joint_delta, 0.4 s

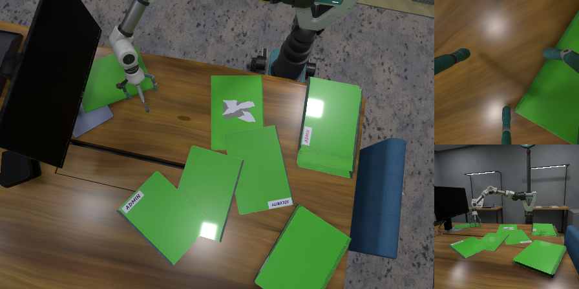R joints -12 112 -36 73 -25 45 -79, 451 -704 22, 23 9 -97, -85 -46 -24, 125, tips 0 -69 200, 60 34 200, -60 34 200. Torso joints 258. Base. Camera 968 -290 1418, -25 -3 -97, -15 99 1

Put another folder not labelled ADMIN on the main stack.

R665499315521510532348501t500500500i500500500m500500500 B500500500
